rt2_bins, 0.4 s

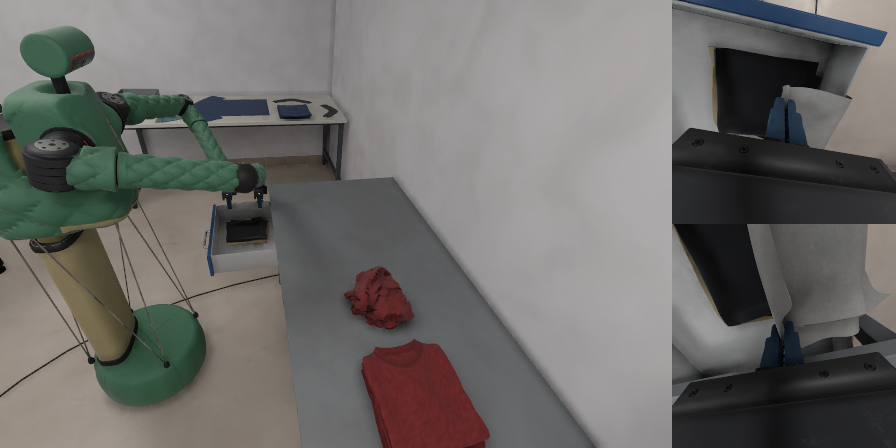R 641 336 786, 0 0 -100, 4 100 0, 4. L 481 342 788, -1 0 -100, 4 100 0, 2. Base. Camera 661 -1279 1814, 20 79 -58, 98 -21 5

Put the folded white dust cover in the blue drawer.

0 128 91 111 128 128 128 242 128 90 112 128 128 128 255 128 128 128
